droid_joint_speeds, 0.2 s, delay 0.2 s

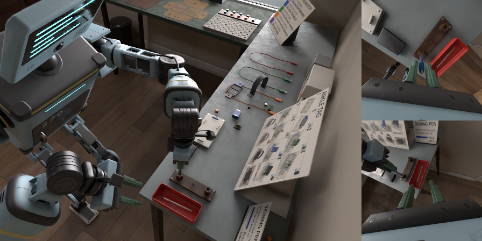R joints 105 40 -51 111 -108 82 31, 577 -127 190, 49 45 -75, 56 -82 -12, 38. L joints 124 13 -79 68 88 -101 83, 604 63 118, 1 -1 -100, 46 -89 1, 21. Torso joints 338. Camera 798 -313 806, -32 58 -75, 85 53 5

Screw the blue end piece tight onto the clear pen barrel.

[0.00, 0.00, 0.00, 0.00, 0.00, 0.00, 0.00, 0.65, -0.03, -0.01, 0.06, 0.02, -0.07, -0.05, 1.90, 0.92, 0.000]
